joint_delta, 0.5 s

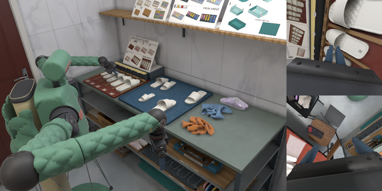R joints 21 114 -16 125 113 -83 26, 490 -553 275, 0 0 -100, 0 100 0, 110. L joints 80 118 -87 123 -119 50 -43, 474 795 133, 57 32 -75, -66 -37 -66, 10. Torso joints 589. Base. Camera 297 -1325 1043, 17 86 -49, 97 -23 -8

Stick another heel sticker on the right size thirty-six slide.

R499498496502496504501500 L496486420484457459526500 T505 B500500501
